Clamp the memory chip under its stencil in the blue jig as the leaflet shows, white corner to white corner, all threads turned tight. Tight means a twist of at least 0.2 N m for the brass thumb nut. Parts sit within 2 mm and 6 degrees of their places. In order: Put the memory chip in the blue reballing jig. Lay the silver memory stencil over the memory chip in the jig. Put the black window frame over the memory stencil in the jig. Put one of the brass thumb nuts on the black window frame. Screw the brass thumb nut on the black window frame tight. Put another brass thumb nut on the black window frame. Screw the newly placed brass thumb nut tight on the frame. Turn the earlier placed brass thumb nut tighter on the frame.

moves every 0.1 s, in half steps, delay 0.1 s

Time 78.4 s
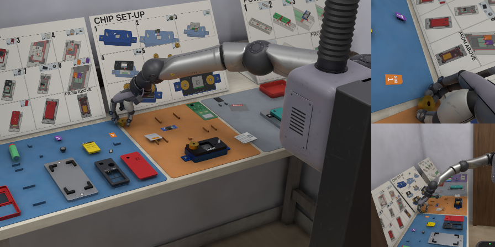C529 R461717645500600500411500546019t513522604i520555605m505554605r492534549e552652617

R502474498
R504466497505502507500
R513452492510506517500r500501499
R526448487513510526500
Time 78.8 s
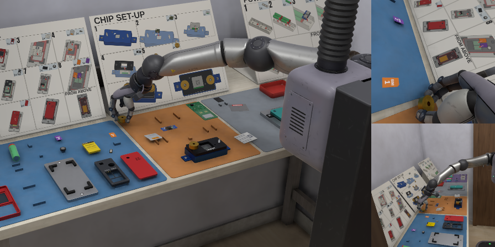C529 R461713644498600501411498546019t513522604i520555605m505554605r492535547e554646620

R543456481512512530500e537382523
R555470479510510532500e542404521
R558478475508510531500e550438532
R558476471510510533500e559468546
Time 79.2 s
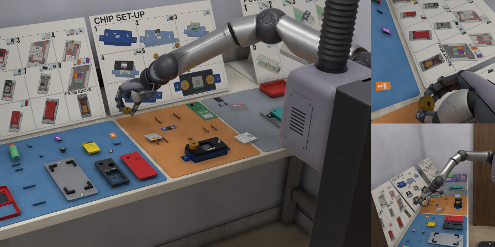C529 R467706642482598510416480550019t513522604i520554605m505554605r492536546e561629624

R582472460511514540500e577484560
R612468445512518548500t500510498i499496499e591494566
R635470432507522543500t501511497m500494498e591496560
R646474428498524532500t501512497i499495499
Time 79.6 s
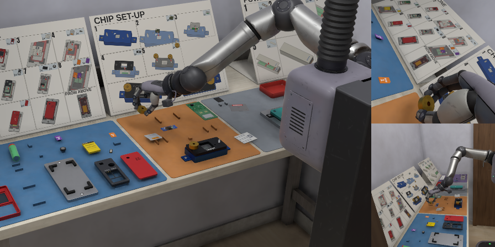C529 R482702636463591519428459555019t513522604i520554605m505554605r492536546e575627634

R650484428489524511500m500493497
R650496432481526490500
R647506434474526469500
R641516437469528454500e542464503
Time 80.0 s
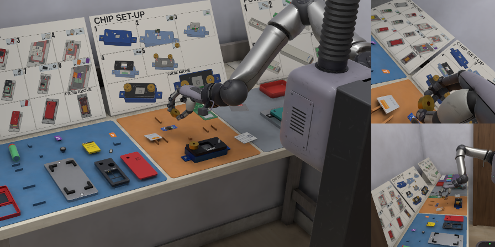C529 R509699623462591517439461569019t514522604i520554605m506553605r492536546e585622638

R622524447468526446500
R598530458469522444500
R564534472476518453500
R536536482482514466500
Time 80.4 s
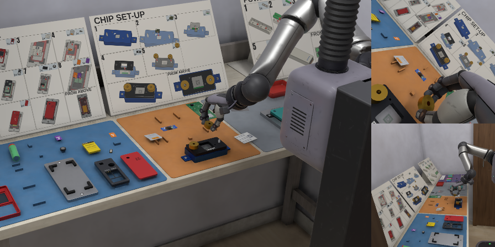C529 R526703616488599506442488581019t514522604i520554605m506553605r492536546e589619637

R515528490491508479500
hold
hold
hold
